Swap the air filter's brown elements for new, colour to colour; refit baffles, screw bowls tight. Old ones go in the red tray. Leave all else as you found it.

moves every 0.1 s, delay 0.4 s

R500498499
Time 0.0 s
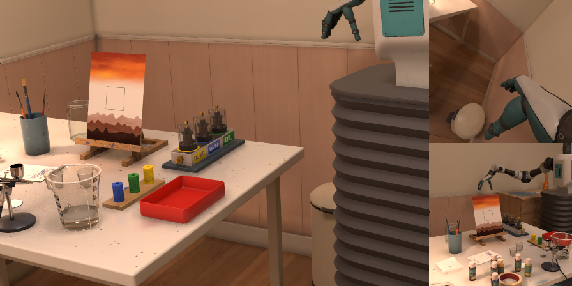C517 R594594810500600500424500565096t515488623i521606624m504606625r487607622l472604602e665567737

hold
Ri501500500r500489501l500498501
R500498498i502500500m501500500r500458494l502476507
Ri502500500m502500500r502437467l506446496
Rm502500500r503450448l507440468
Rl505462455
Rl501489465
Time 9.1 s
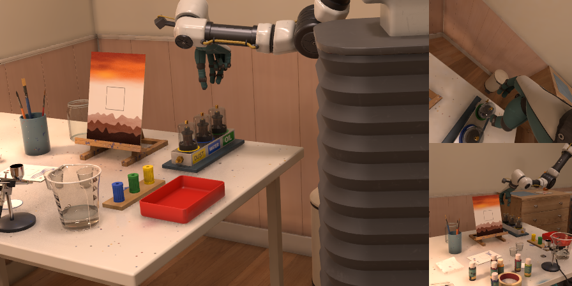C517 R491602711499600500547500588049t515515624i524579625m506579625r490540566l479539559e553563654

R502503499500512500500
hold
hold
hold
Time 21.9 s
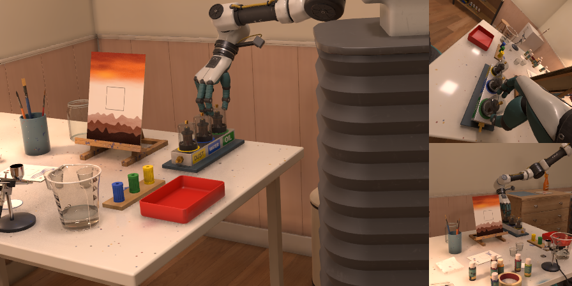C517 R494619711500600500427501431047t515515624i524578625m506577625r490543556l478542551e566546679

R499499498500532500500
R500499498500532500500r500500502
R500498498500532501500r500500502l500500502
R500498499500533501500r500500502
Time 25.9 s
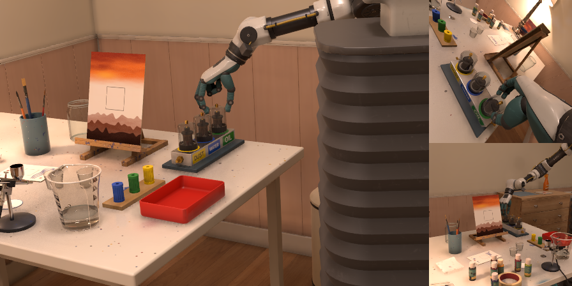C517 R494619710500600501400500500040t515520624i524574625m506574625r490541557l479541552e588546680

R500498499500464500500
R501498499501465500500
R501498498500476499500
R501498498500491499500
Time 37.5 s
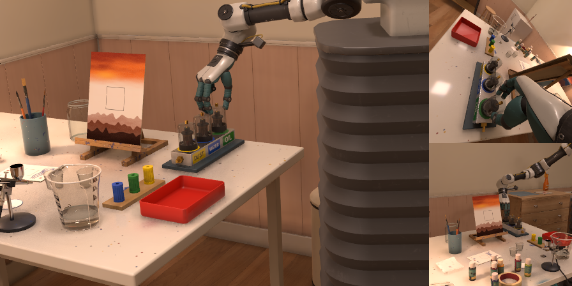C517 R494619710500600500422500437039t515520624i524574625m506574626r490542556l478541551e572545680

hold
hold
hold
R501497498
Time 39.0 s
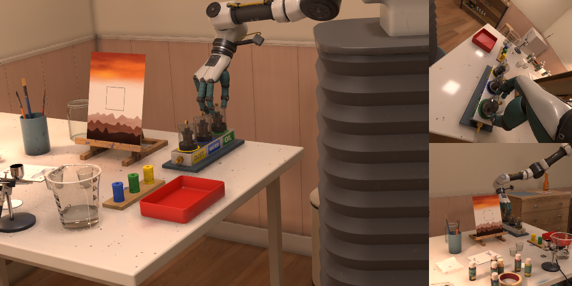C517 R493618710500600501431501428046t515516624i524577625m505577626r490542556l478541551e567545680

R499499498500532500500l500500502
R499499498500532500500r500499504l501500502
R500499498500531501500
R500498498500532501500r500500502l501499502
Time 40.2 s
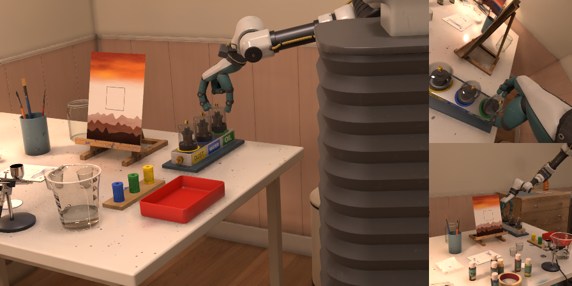C517 R494618710500600499427500568049t515515624i524578625m506579626r490540566l479539560e587559667

R500499499500556499500
R499498499500555499500
R500498499500555499500
R501498499500540499500
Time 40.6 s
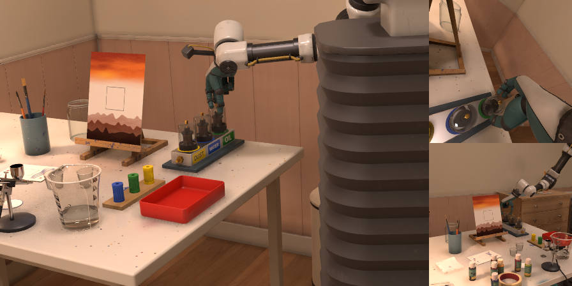C517 R494618710499600500498500600049t515515624i524578625m506579626r490540566l479539560e568567654

R501497498500518499500
hold
hold
hold
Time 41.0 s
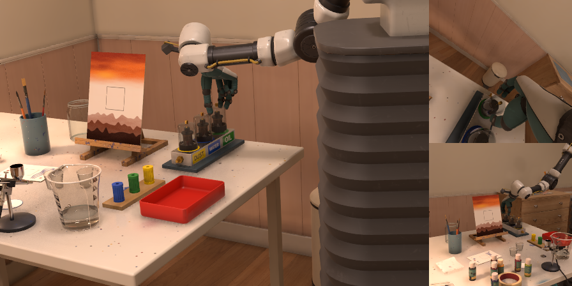C517 R494618710499600500564501577049t515515624i524578625m506579626r490540566l479539560e549563651

hold
R500499500
R500500500
R500499500
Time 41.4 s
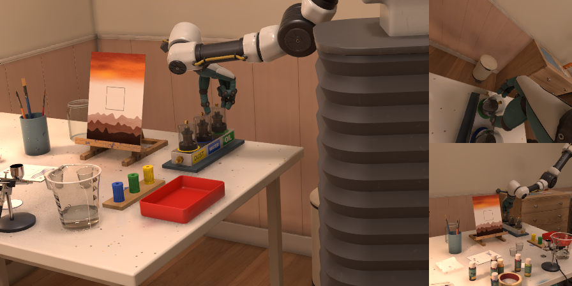C517 R494618710500600500575500566049t515515624i524578625m506579626r490540566l479539560e544561650

hold
hold
R501498499500498500500t500502500i500498500m500497500
R501498499500493500500t500505500i500495500m500494500
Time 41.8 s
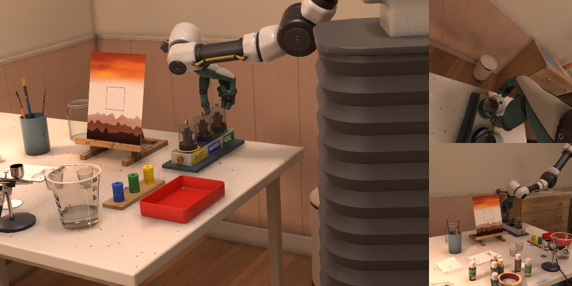C517 R494618710500600500575500566049t515515624i524578625m506579626r490540566l479539560e543560650

R501499499500477500500i500495500
R501499499500459500500t499500500i500495500m501494500
R501498499500450500500t500504500i499498500m501497499
R501498499500449501500t500512498i499495499m500495498r500501498l500500498
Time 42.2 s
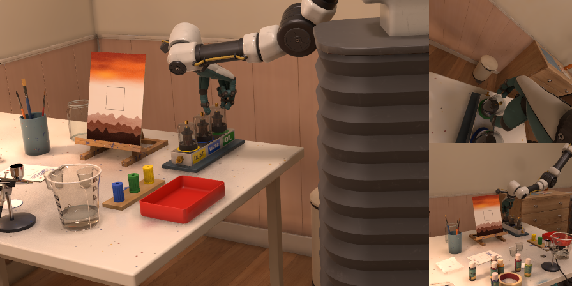C517 R493618710500600500573500568046t515516624i524577625m506577626r490540566l479539560e543560650

R500498499500449501500t501521496i499492498m500492497r500500497l501500497
R500498499500449500500t501521495m500491497
R500498499500449500500t501521495i499490498m500489497r500500497l501501497
R500498499500449501500r500500497
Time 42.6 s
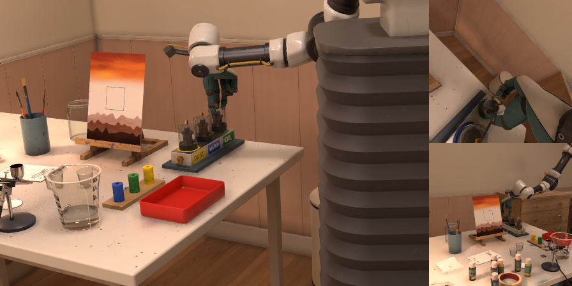C517 R494618710500600500514500599041t516518625i524574626m506574626r490540565l479539559e565567653

R500498499500451501500t500520496i499489498l500500498
R500498499499454501500r499500497l500500498
R500497499499459500500
R500497499500464500500r500501497l500501498
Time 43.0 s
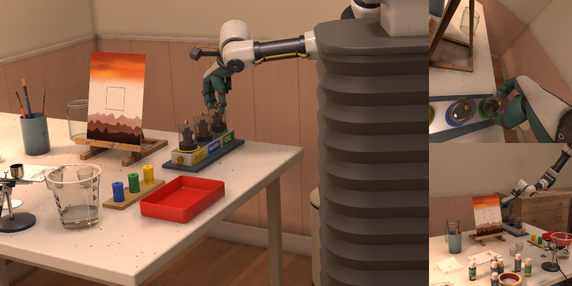C517 R494618710501600500450500587039t516520624i524574625m506574625r491540562l479540556e580564661

R500498499500467500500
R501498499499468500500
R501498499499469500500r499501499l500501498
R500498499500469500500
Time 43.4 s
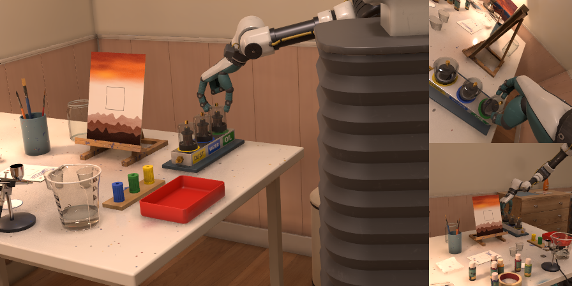C517 R494618710501600500408500539039t515520624i525574625m506574626r490540559l479540553e590553673

R501498499500468500500
R501498499500466500500t502520495r500502499
R500497499500464500500
R500496499500467500500
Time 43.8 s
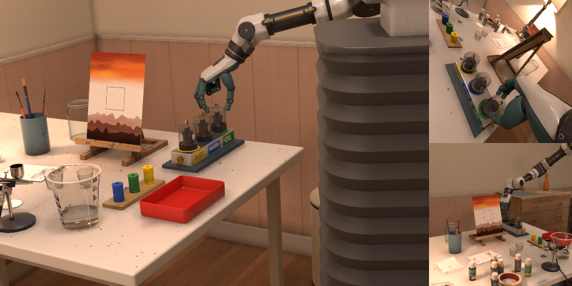C517 R494618710500600500401500487039t515520624i525574625m506574625r490542557l478542551e586545681

R500495498500474500500
R501495498500484499500
hold
R501497499500499500500
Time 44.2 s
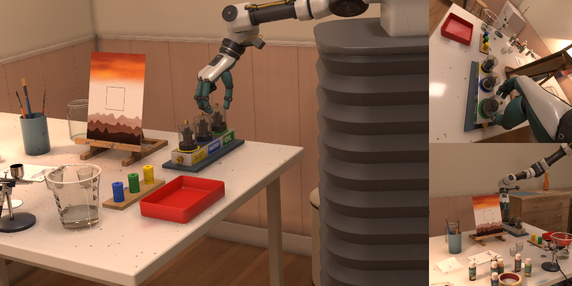C517 R494618711500600500419500442039t515519624i525574625m506574626r490543556l478542551e572545681

R501498499
hold
R501492500500505500500
R501482500500512500500
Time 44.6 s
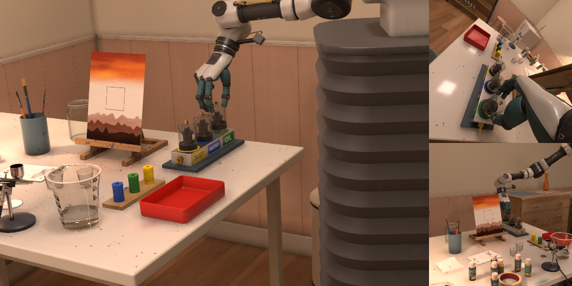C517 R494617710500600500428500431039t515519624i525574625m506574626r490543556l478542551e567545680

R501474499501517500500
R501471498500518500500
R500472498500518500500
R498475500500518500500
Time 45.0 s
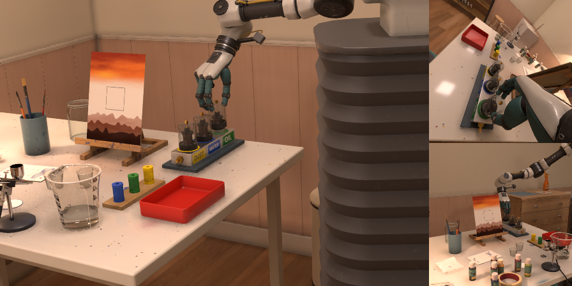C517 R494614711500600500423500437039t515519624i525574625m506574626r490543556l478542551e572543682

R491483502500518500500
R481493507500518500500t503520496
R472506513500519501500
R466518516500519501500
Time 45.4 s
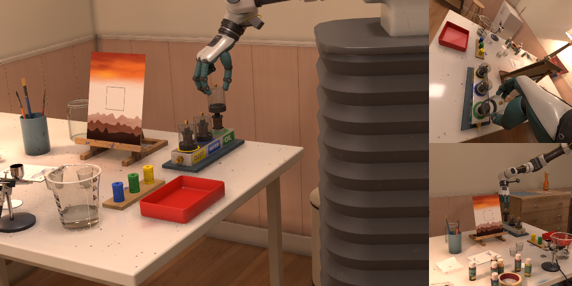C517 R494603711500600500409500459039t515519624i525574625m506574626r490543556l478542551e584532689

R465529516500518500500
R468535513500518500500
R475538509500518500500
R483539506501518500500
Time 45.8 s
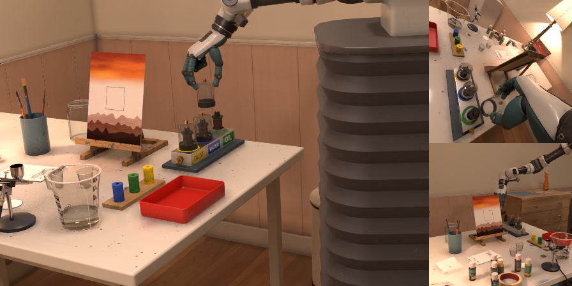C517 R483605717499600500401499486039t517519624i525574625m506573625r490543556l478542551e575543683

R491533502501518499500
R498525499501518499500
R501517498501518500500t500521495i498490498m500490497
R502512498501518500500
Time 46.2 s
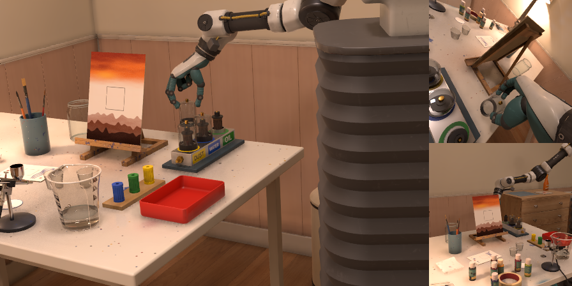C517 R473619722500600499400500509039t517519624i525574625m506573625r490543556l478542551e559550673

R502506498501514500500
R501502498
hold
hold
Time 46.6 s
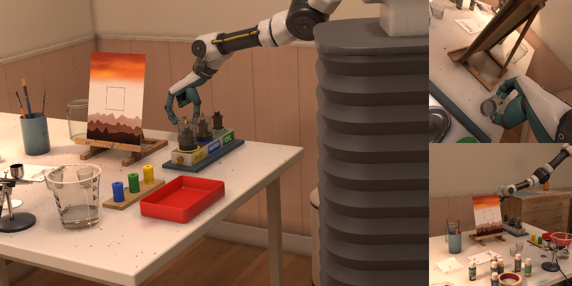C517 R471630723500600499406500535039t516519624i524574625m506573625r490543556l478542551e551554666

Rt501520496
R501498499500501500500t500510499i499495500m500495499
R501498498500502500500t500499500i500501500m500501500
R501498498500500500500t500498500i500503500m500502500
R501496498t500496500i500505500m500504500
R501487499t500496500i500504500m500504500
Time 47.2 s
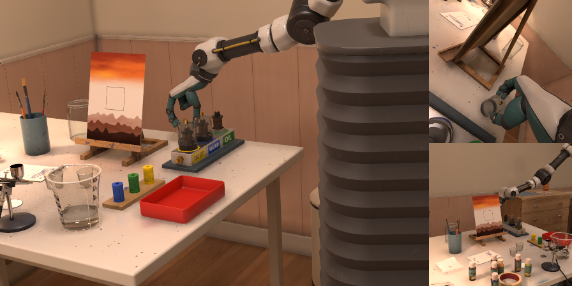C517 R471631723500600500410500544039t516519624i524574625m506573625r490543556l478542551e550556663

R501477499t500497500i500502500m500504500r500499501l500500501
R501470499t500499500r500498504l500498504
R503467498500502500500t499500500r500499503l501497504
R511467494500506500500r500498506l500499504
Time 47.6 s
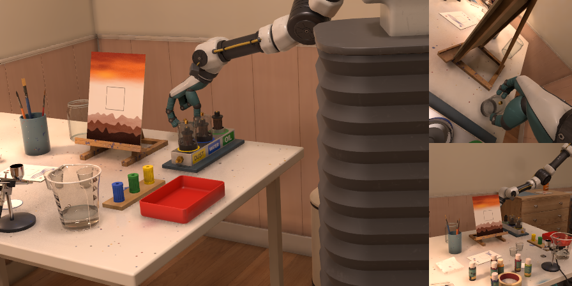C517 R471631723500600500410500544045t516516624i524577625m506576626r490543556l478542551e551556663

R522468489500509500500r500500504l500500502
R534473483500511500500r500500504l500500502
R542479478500511500500r500500502
R543488478500511500500r500500502l501500502
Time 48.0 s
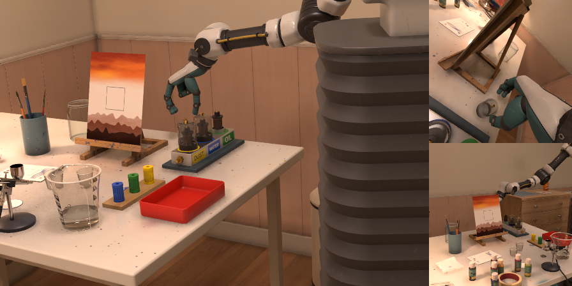C517 R472618722500600500411500546051t515514625i524579625m506580626r490542559l478539554e562557668

R536494481499510500500r500500502
R520497488499506500500r500500502l500500502
R506498495r500499501l500500502
hold
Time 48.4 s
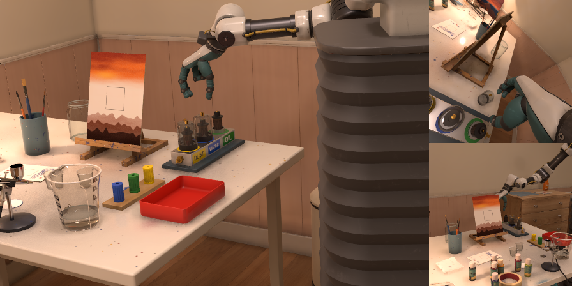C517 R487608714500600501420499560051t515514625i524579625m506580626r490541564l478539557e585553674

hold
hold
R500507499t500506500i499494500m500493500
R500515499t500512500i499488500m500487500
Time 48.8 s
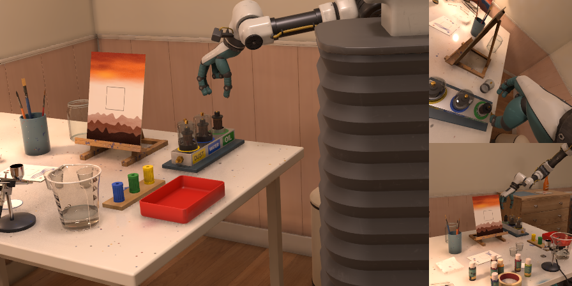C517 R494608710499600500424499566051t515514625i524579625m506580626r490541566l478539559e591550676

R500519499t500512500i500488500m500487500
R500518499t500511500m500494500
R500515499t500504500i500494500m500495500
R500511499t500504500
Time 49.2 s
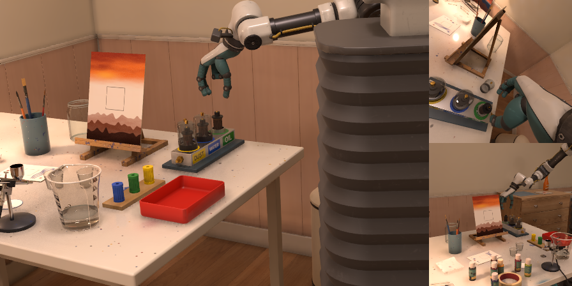C517 R494609710500600500424500565048t515515625i524578625m506578626r490540566l478539560e591551675

R500505499t500503499i500498499m500497499
Rt501510497i499495498m500494497r500500498l501500498
Rt500501500i501500500m500499500r500500501l501500500
Ri500501501r500500501
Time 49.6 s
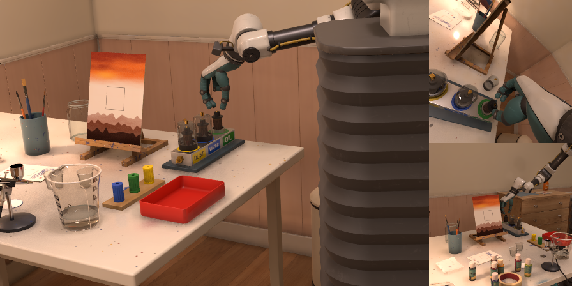C517 R494618710500600500424500565022t515528625i524564626m506565626r490540566l478539560e589557669

R500499499r500500501
R499500499
R499502499
R499502499
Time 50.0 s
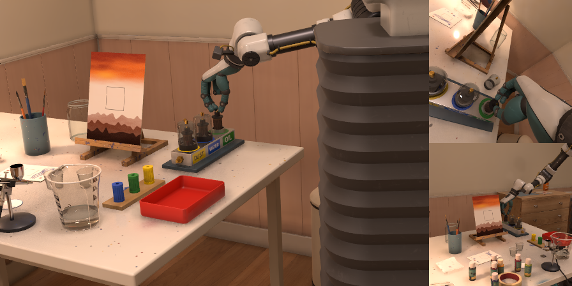C517 R494619710500600500424500565011t516534623i523561624m506561624r490540565l479539559e589557669

R500502499
R500501499
R500501499
R500501499
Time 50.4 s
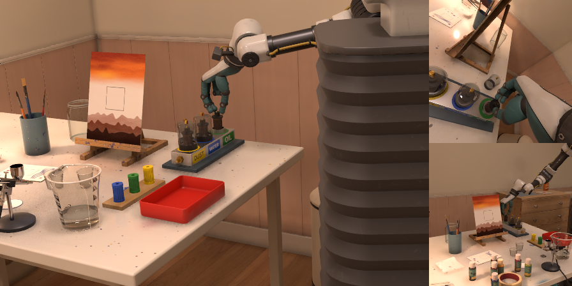C517 R494619710500600500424500565017t515531624i524563626m506562626r490540566l479539559e588558668

R500501499
R500502499
R500502499
R500498499m500501500
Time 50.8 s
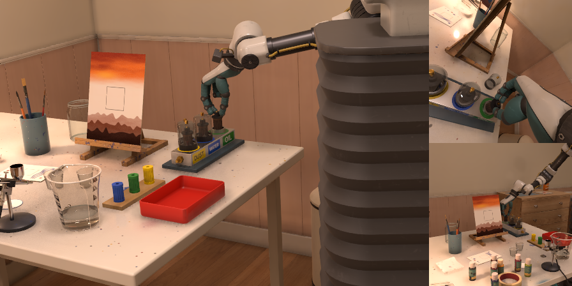C517 R494621710500600500424500565017t515531624i524563626m506562626r490540566l479539559e588559668

hold
Rm500501500
hold
hold
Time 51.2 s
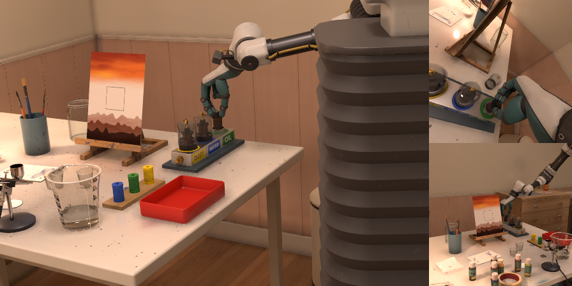C517 R493621710499600500424499565017t515531624i524563626m506562625r490540566l479539559e587559667

hold
R500498499
R500497499
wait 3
R500500499t500505500i500495500m500496500
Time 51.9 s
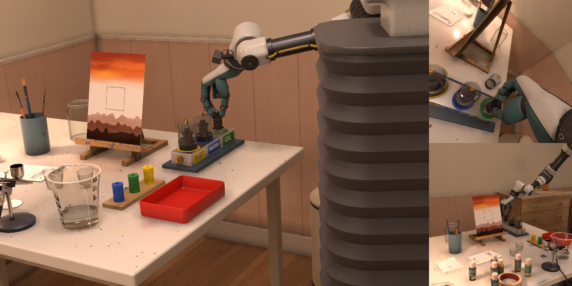C517 R494621710500600500424500565017t515531624i524563626m506563625r490540566l479539559e587559667

hold
R500500499t500505500i500494500m500495500
Rt500503499i500498499m500499500
Rt501509497i499495498m500498499r500500498l500500498
Rt501516494i498492497m500495497r500500497
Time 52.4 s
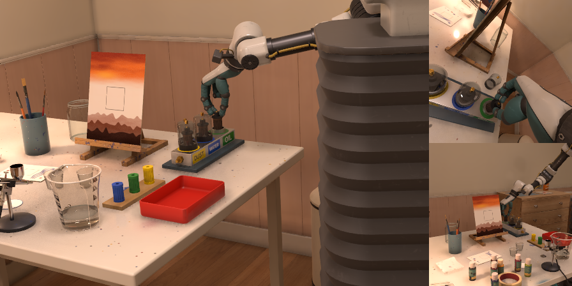C517 R494621710500600500424500565013t515533625i524560626m506561625r490540566l479539559e588559667

Ri498491497r500500497l500500497
Rr500500497
Rm500495498r500500497l501500498
Rr500500497l501501498
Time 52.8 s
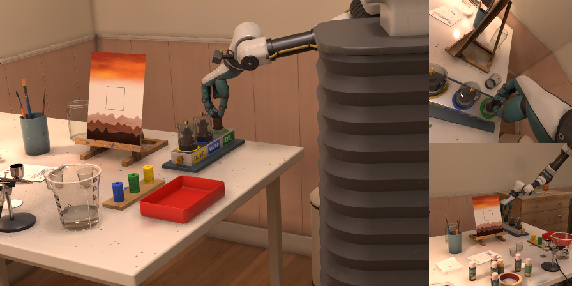C517 R494621710500600500424500565009t515535624i524559626m506558625r490540565l479539558e588559667

Rt502518493i498489496m499494497r500500497l500501498
Rt502520492i498488495m499493496r500500497l500500498
R500499499t502521491i497487495m500492496l500500498
Rt502521491i497485494m500493497r500501498l500501498
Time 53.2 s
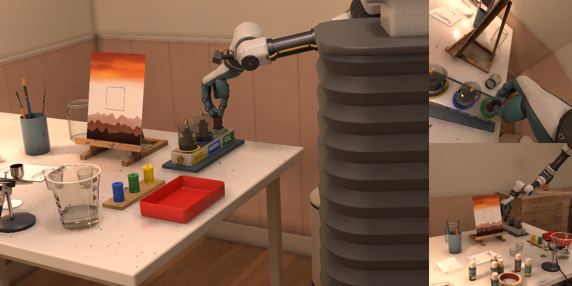C517 R494621710500600500424500565007t515536624i524560626m506558624r490540561l479540556e588559667

Rl500501498
Rt501519493i497486495m500494498
Rt500516494i497487495m500495498r499501499l500501499
R500496499t500514495i497488496m500497499
R500493499r500501499
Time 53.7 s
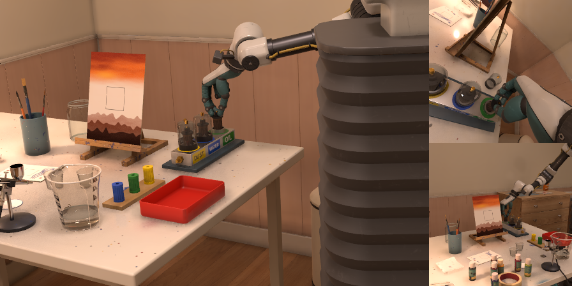C517 R494621710500600500424500565006t516537623i525560626m506556623r490540558l479541552e588559667

R499486499t500515495m500495498r500502499
R499480499t500512496i499494498
R499477499500500500500t501514494i499493497m500493496
R500477498t502517493i498492497m500492496
R502481496500503500500t502519492i498491496m500491495
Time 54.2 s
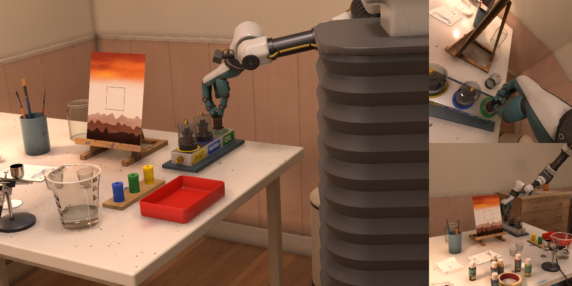C517 R494620710500600500424500566005t515538623i524558625m506558625r490542556l478542551e588558668

R505492492500505500500t502520492m500490495
R510505483500507499500t501513496i499494498m500493497
R516516474500507499500m499493497
R520522467500507500500t502513495
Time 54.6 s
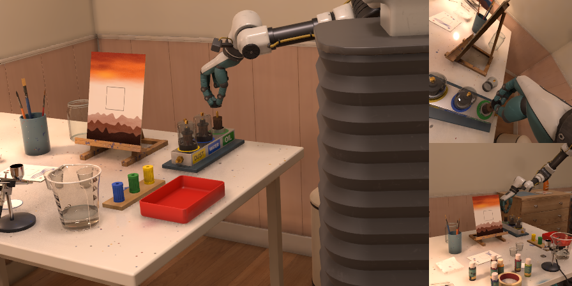C517 R494612710500600500425500566004t515538623i524557625m506558624r490543556l478542551e591553673

R524525465500506500500
R523527465500506500500
R522530467500507500500
R517533473500507500500
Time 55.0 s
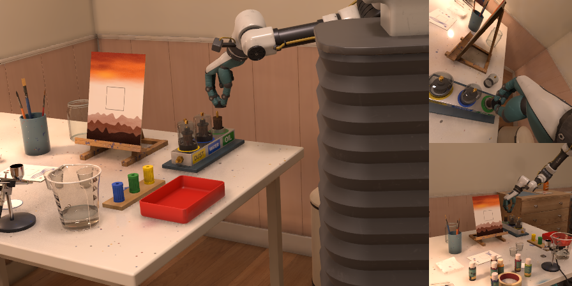C517 R499615702500600500432500573004t515538624i524557625m506558624r490543556l478542551e595559665

R513535480500506500500
R507530489500504499500
R502522496500503500500
R499515499
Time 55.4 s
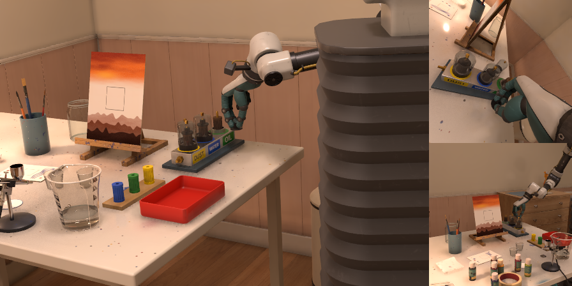C517 R507626689500600500438500579004t515538623i524557625m506558624r490543556l478542551e600566652

R499510499500500500500
R500505499
hold
hold
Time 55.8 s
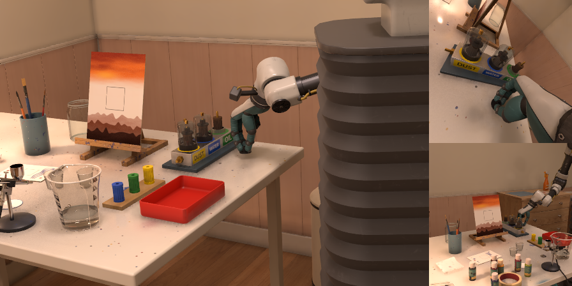C517 R510640683500600500444500583004t515538623i524557625m506558624r490543556l478542551e599571641

R499498500500499500500t501509497i498495498m500494497
Rt500503499i499498499m500498499
Rt500499500i500501500m500501500
R500497499500501500500t500497500i501503500m500503500
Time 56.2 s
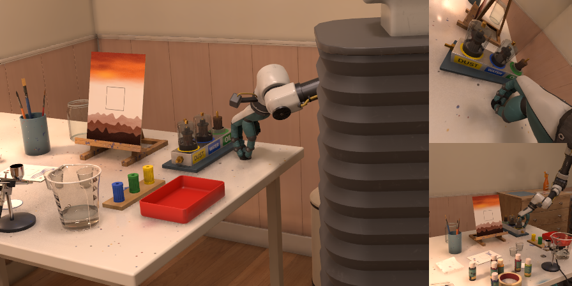C517 R510642683500600500444500583004t515538623i524557625m506558624r490543556l478542551e598571640

R500489499t500496500i501505500m500505500
R499480500500499500500t500488500i500512500m500512500r500498504l501498502
R496469505500496500500t500490501i499509501m500509501r500499504l500499503
R492462511500494499500r500498507l501498505
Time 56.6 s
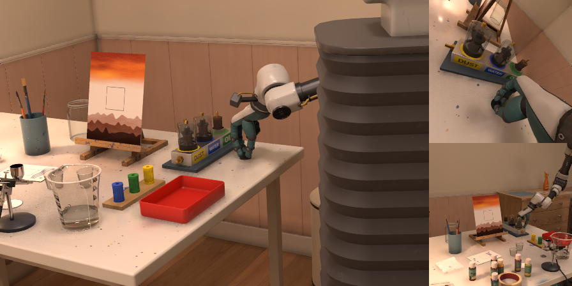C517 R510642683500600500443500582007t515536624i524559625m506559625r490543556l478542551e599571641

R486461518500493499500i499501500l500499503
R482465523500493500500r500500503l501498503
R479468528500494500500r500500502l500499503
R478471531500494500500r500500502
